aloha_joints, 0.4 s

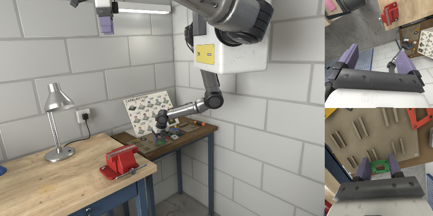R joints -23 10 20 92 5 -60 56, 239 -469 39, 17 -26 -95, -94 -33 -8, 45. L joints 112 13 -86 94 113 -97 84, 448 -30 691, 0 0 -100, 0 -100 0, 94. Torso joints 674. Base. Camera 385 841 618, -13 -95 -27, -99 16 -6
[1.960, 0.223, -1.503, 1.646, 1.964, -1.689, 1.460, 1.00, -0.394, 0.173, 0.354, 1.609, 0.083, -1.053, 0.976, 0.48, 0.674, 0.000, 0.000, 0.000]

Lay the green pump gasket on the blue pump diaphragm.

[1.960, 0.223, -1.503, 1.646, 1.964, -1.689, 1.460, 1.00, -0.529, 0.402, 0.459, 1.561, 0.507, -1.122, 0.719, 0.40, 0.674, 0.000, 0.000, 0.000]
